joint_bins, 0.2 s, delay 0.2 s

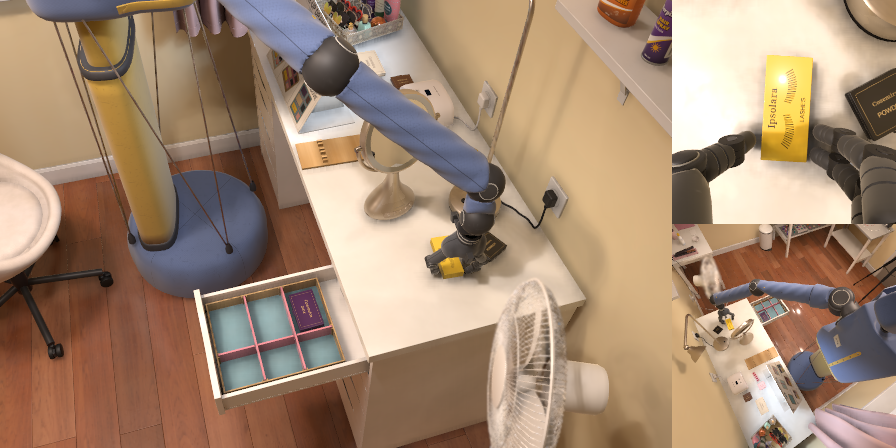R joints 63 46 -105 30 -57 29 78, 758 -751 164, -2 19 -98, 100 6 -1, 68, tips 0 -46 176, 15 45 178, -15 44 178. Torso joints 933. Base. Camera 291 -1693 1558, 10 62 -77, 99 -14 2

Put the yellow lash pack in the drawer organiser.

128 128 128 128 128 128 128 98 128 135 128 128 121 128 128 120 128 128 128 128 128
